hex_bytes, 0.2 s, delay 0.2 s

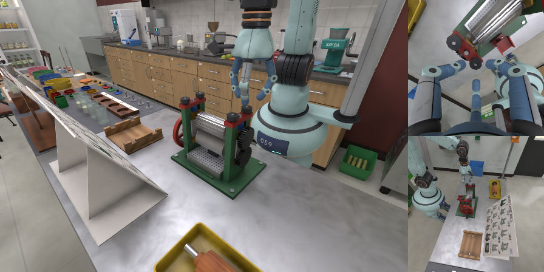R 109 167 466, 0 100 0, 41 0 91, 44, tips 0 -30 146, 26 14 147, -26 15 146. Base. Camera 424, -1 52 85, 100 1 0

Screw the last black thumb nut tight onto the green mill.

7B28E969D8008008004F08007308028B686680174C86A800800800800
